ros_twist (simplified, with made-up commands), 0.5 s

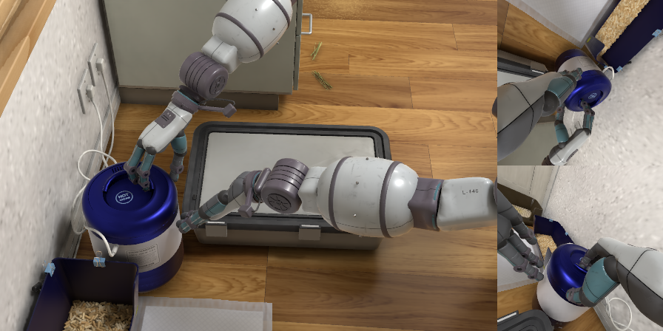R 838 -593 250, 26 6 -96, 97 -1 26, 52, tips 30 21 154, 28 94 155, 6 93 152. L 845 -497 325, 36 -92 17, -9 14 99, 35, tips 72 -128 91, 37 -177 119, 6 -190 125. Camera 1369 351 1396, -45 -53 -72, -76 65 -1

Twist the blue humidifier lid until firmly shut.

right_twist: {linear: {x: -0.001, y: -0.002, z: 0.000}, angular: {x: -0.01, y: -0.01, z: 0.02}}
right_gripper: {position: 0.037}
right_thumb: {thumb_x: -0.006, thumb_y: -0.001, thumb_z: -0.001}
right_index: {index_x: 0.000, index_y: 0.000, index_z: 0.000}
right_middle: {middle_x: 0.000, middle_y: 0.000, middle_z: 0.000}
left_twist: {linear: {x: 0.001, y: 0.001, z: 0.001}, angular: {x: 0.00, y: 0.00, z: 0.00}}
left_gripper: {position: 0.035}
left_thumb: {thumb_x: 0.000, thumb_y: 0.000, thumb_z: 0.000}
left_index: {index_x: 0.000, index_y: 0.000, index_z: 0.000}
left_middle: {middle_x: 0.000, middle_y: 0.000, middle_z: 0.000}
